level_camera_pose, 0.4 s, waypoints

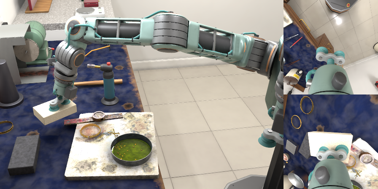R -272 572 835, -32 95 -7, 51 23 83, 0. L 257 395 445, 0 100 0, 80 0 -59, 40. Camera 666, 0 53 85, 100 0 0
R432643459468595493551523583000 L564599361500600500580500441040

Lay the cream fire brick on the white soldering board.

R447643442473594479510524597000
